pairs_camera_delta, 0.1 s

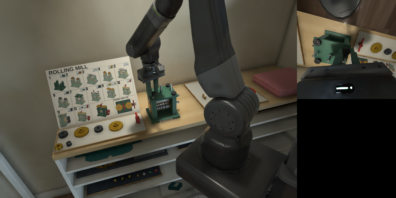R 20 -32 871, 9 83 55, -84 36 -41, 24. Camera 629, -9 -83 -55

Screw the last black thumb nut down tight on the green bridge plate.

position x=+1 y=+3 z=+2 grip=-23
